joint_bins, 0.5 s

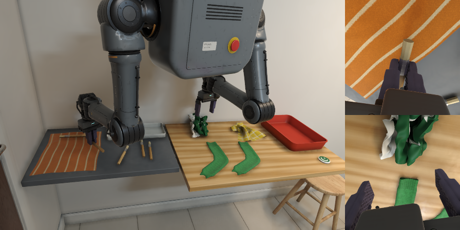R joints -30 -1 6 130 16 -100 -21, 250 -302 160, 0 0 -100, 0 -100 0, 94. L joints -8 -1 7 97 -6 -89 13, 379 280 60, 0 0 -100, 26 -97 0, 13. Torso joints 664. Base. Camera -581 484 687, 74 -51 -45, -54 -84 8

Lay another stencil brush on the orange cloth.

128 128 128 128 128 128 128 255 166 133 136 88 159 130 163 22 128 128 128 128
